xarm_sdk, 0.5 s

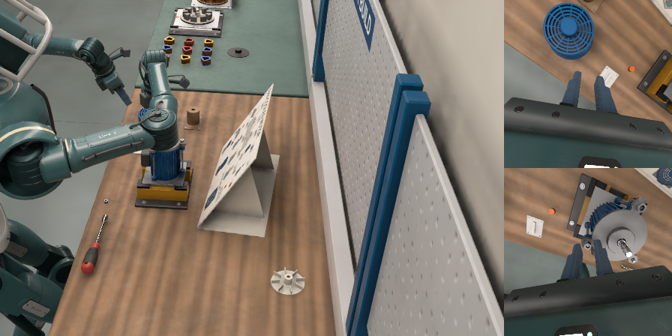R 464 14 194, 0 0 -100, 6 -100 0, 20. L 462 266 157, 46 -5 -88, -12 -99 -1, 23. Base. Camera -164 -1517 1211, 44 69 -57, 86 -50 6
right.set_servo_cartesian([463.6, 14.4, 194.0, 179.7, 0.0, 3.2])
right.set_gripper_position(155)
left.set_servo_cartesian([461.6, 265.8, 156.9, -179.5, -27.8, -7.0])
left.set_gripper_position(178)
base.move(0.0, 0.0, 0.0)

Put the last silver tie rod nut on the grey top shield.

right.set_servo_cartesian([461.4, -27.5, 259.8, 180.0, -5.5, -0.2])
left.set_servo_cartesian([422.0, 147.1, 127.2, -180.0, -26.5, -20.2])
base.move(0.0, 0.1, 0.0)
